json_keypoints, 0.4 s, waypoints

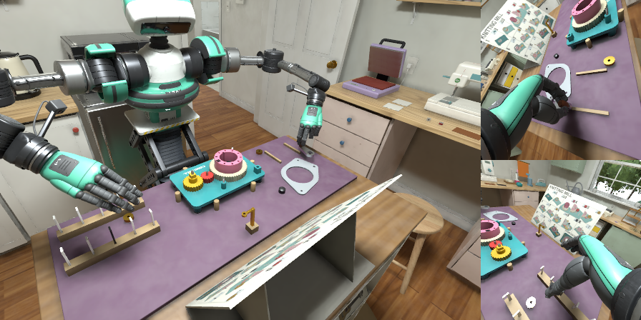R 524 -329 177, -1 46 -89, 88 42 21, 96, tips 15 -12 123, 21 104 125, 4 106 126, -13 106 122, -27 101 104. L 502 334 77, 0 0 -100, -56 83 0, 9, tips 15 -34 124, 24 -57 125, 7 -59 125, -10 -42 56, -22 -41 51. Base. Camera 1005 -380 558, -64 52 -57, 61 79 4
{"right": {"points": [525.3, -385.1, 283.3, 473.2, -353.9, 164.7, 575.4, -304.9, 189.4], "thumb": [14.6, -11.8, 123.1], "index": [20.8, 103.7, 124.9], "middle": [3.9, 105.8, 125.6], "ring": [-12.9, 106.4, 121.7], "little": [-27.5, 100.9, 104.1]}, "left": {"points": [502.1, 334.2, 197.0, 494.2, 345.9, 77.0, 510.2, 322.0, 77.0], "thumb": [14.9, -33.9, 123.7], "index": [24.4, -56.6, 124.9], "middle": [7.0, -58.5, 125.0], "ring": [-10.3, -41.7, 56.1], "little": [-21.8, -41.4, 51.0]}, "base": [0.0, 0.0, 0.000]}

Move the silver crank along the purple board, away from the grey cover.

{"right": {"points": [525.2, -385.0, 283.3, 473.2, -353.9, 164.6, 575.4, -304.9, 189.4], "thumb": [14.7, -11.9, 123.7], "index": [20.9, 105.4, 125.0], "middle": [3.9, 105.1, 125.6], "little": [-27.6, 104.2, 102.0]}, "left": {"points": [421.7, 297.2, 187.3, 415.7, 304.8, 67.3, 426.8, 288.2, 67.3], "thumb": [16.8, -53.6, 116.0], "index": [21.9, -46.4, 121.1], "middle": [6.0, -47.6, 120.0], "ring": [-10.2, -43.6, 55.4], "little": [-21.4, -41.4, 50.8]}, "base": [0.0, -0.1, 0.000]}
